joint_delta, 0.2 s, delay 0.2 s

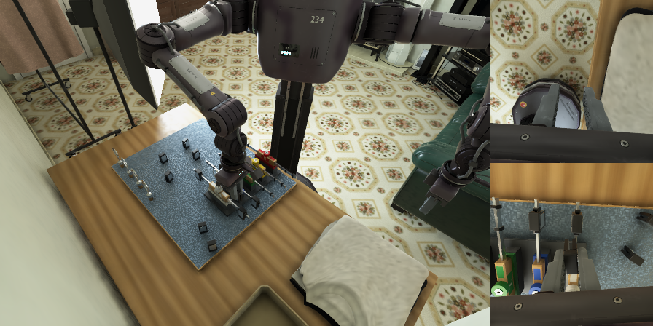R joints 88 31 -106 93 -69 -2 -95, 491 -114 893, 3 6 -100, 91 -41 0, 14. L joints 114 74 -130 99 -71 3 -9, 427 432 926, 0 0 -100, 85 -53 0, 28. Torso joints 774. Base. Camera 958 25 1542, -67 -16 -73, -24 97 0

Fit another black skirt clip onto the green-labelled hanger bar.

R468448530594487432696486 L500499500500500500501500 B500500500
